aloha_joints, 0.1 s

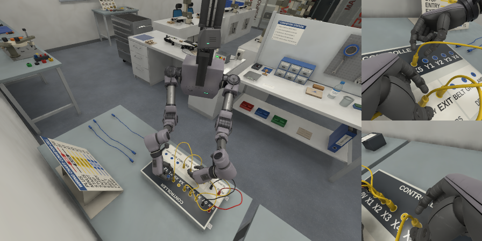R joints 46 -11 73 18 -82 34, 695 -56 98, -8 68 -73, 97 -10 -20, 11, tips 15 28 124, 22 65 125, 5 44 74, -11 40 66, -27 38 60. L joints 62 -5 43 47 -102 -10, 627 56 94, -60 -40 -69, -69 70 19, 11, tips 15 -28 124, 22 -66 125, 5 -43 74, -11 -40 66, -27 -38 59. Torso joints 338. Base. Camera 1130 33 936, -72 -10 -68, -20 98 6
[1.090, -0.079, 0.757, 0.827, -1.775, -0.179, 0.12, 0.015, -0.028, 0.124, 0.022, -0.066, 0.125, 0.005, -0.043, 0.074, -0.011, -0.040, 0.066, -0.027, -0.038, 0.059, 0.809, -0.195, 1.274, 0.313, -1.436, 0.587, 0.12, 0.015, 0.028, 0.124, 0.022, 0.065, 0.125, 0.005, 0.044, 0.074, -0.011, 0.040, 0.066, -0.027, 0.038, 0.060, 0.338, 0.000, 0.000, 0.000]

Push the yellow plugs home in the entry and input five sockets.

[1.075, -0.050, 0.871, 0.823, -1.833, -0.123, 0.12, 0.015, -0.028, 0.124, 0.022, -0.065, 0.125, 0.005, -0.043, 0.075, -0.012, -0.040, 0.066, -0.027, -0.038, 0.059, 0.832, -0.163, 1.311, 0.318, -1.497, 0.585, 0.12, 0.015, 0.028, 0.124, 0.022, 0.065, 0.125, 0.005, 0.044, 0.073, -0.011, 0.040, 0.066, -0.027, 0.038, 0.060, 0.338, 0.000, 0.000, 0.000]
